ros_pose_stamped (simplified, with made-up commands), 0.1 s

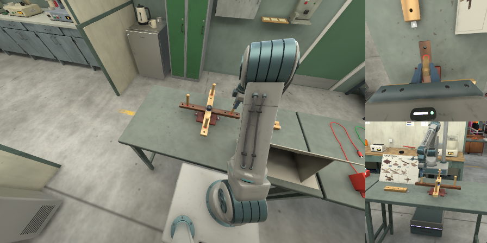R 580 -10 163, 0 0 -100, -100 0 0, 18. Base. Camera -7 169 727, 55 15 -82, 27 -96 0
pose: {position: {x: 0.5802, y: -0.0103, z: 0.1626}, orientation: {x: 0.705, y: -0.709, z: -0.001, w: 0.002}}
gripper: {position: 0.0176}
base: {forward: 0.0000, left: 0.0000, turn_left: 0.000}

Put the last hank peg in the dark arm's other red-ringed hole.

pose: {position: {x: 0.5808, y: -0.0108, z: 0.1590}, orientation: {x: 0.705, y: -0.709, z: -0.003, w: 0.002}}
gripper: {position: 0.0003}
